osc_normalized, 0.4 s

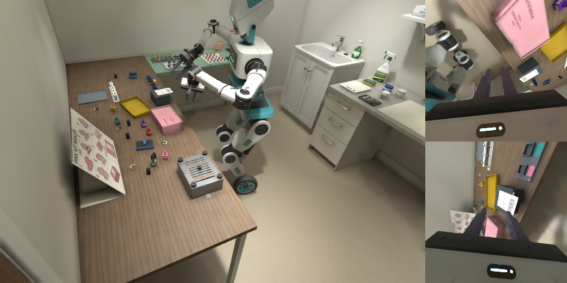R 521 -149 185, 71 41 -57, -53 -22 -82, 56. L 427 171 180, 6 -50 -86, 97 -16 17, 27. Base. Camera 515 1511 953, -14 -76 -64, -99 14 5

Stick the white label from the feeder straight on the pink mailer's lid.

[-0.015, -0.032, -0.324, 0.000, 0.000, 0.000, 0.13, 0.000, 0.000, 0.000, 0.000, 0.000, 0.000, 0.58, 0.000, 0.000, 0.000]
